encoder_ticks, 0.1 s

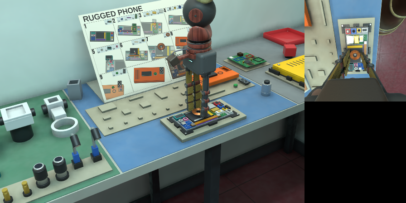R joints -47 31 27 103 -3 19 133, 386 368 43, 2 -1 -100, -99 -12 -1, 38. Torso joints 256. Camera -375 778 545, 83 -29 -48, -36 -93 -6
1518,2401,2352,3214,2010,2267,3559,38,256

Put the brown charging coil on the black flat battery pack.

1518,2405,2353,3212,2010,2265,3559,36,256
